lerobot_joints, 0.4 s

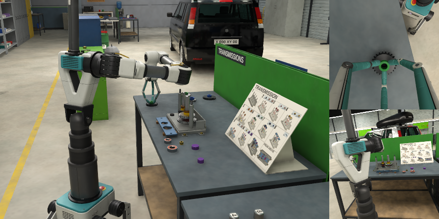R joints 79 45 -72 99 -100 98 152, 527 -155 26, 0 0 -100, 17 99 0, 23, tips 0 -18 198, 16 9 198, -16 9 198. Torso joints 282. Base. Camera -1268 -1204 665, 84 44 -32, 47 -88 0
{"j1.pos": 79.4, "j2.pos": 44.7, "j3.pos": -72.4, "j4.pos": 99.3, "j5.pos": -100.5, "j6.pos": 98.0, "j7.pos": 152.0, "grip.pos": 13, "thumb_x.pos": 0.0, "thumb_y.pos": -17.6, "thumb_z.pos": 197.7, "index_x.pos": 15.5, "index_y.pos": 8.9, "index_z.pos": 198.1, "middle_x.pos": -15.6, "middle_y.pos": 9.3, "middle_z.pos": 198.1, "t1.pos": 281.6, "forward.pos": 0.0, "left.pos": 0.0, "turn_left.pos": 0.0}

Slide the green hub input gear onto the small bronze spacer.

{"j1.pos": 83.3, "j2.pos": 52.7, "j3.pos": -68.2, "j4.pos": 105.5, "j5.pos": -94.1, "j6.pos": 103.6, "j7.pos": 152.3, "grip.pos": 11, "thumb_x.pos": 0.0, "thumb_y.pos": 8.2, "thumb_z.pos": 187.4, "index_x.pos": -17.1, "index_y.pos": -10.4, "index_z.pos": 182.3, "middle_x.pos": 17.7, "middle_y.pos": -10.3, "middle_z.pos": 182.3, "t1.pos": 281.8, "forward.pos": 0.1, "left.pos": 0.0, "turn_left.pos": 0.0}
